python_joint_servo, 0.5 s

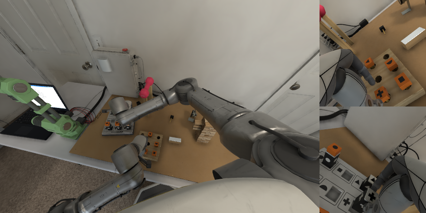R joints 70 21 -90 96 34 -87 113, 639 47 106, 1 0 -100, 96 -27 1, 11, tips 15 31 134, 16 69 135, 7 49 68, -11 46 60. L joints 15 21 -69 135 -6 -94 47, 368 -10 88, 0 0 -100, -87 50 0, 18, tips 15 -27 134, 16 -75 136, 7 -46 80, -11 -43 72. Torso joints 751. Base. Head -18 48. Camera 130 -24 698, 63 -21 -74, -31 -95 0
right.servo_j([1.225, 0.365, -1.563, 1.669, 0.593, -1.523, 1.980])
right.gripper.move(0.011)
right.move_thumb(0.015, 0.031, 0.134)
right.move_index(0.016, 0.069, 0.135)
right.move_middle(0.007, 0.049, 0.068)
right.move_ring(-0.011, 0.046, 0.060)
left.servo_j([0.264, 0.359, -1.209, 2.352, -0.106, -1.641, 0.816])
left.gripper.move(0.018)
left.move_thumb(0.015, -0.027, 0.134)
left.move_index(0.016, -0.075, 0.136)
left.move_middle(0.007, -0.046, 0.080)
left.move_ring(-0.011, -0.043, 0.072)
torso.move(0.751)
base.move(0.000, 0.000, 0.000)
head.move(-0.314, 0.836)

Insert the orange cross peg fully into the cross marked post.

right.servo_j([1.210, 0.364, -1.575, 1.657, 0.574, -1.504, 1.988])
right.gripper.move(0.000)
right.move_thumb(0.016, 0.050, 0.128)
right.move_index(0.019, 0.051, 0.129)
right.move_middle(0.007, 0.048, 0.068)
right.move_ring(-0.011, 0.045, 0.061)
left.servo_j([0.264, 0.359, -1.208, 2.352, -0.105, -1.642, 0.816])
left.gripper.move(0.017)
left.move_thumb(0.014, -0.027, 0.134)
left.move_middle(0.007, -0.047, 0.080)
left.move_ring(-0.011, -0.043, 0.071)
